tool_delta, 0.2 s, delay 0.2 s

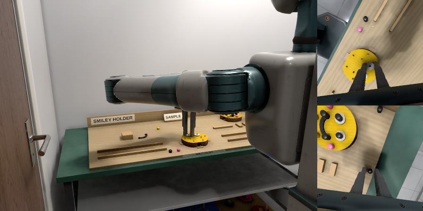R 569 483 1395, 0 100 0, 90 0 43, 26. L 134 464 1135, 0 100 0, -82 0 57, 24. Base. Camera 1334, 0 28 96, 100 1 0

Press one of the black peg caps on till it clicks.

R500500500500500500474 L500500501500500500494 B500500500
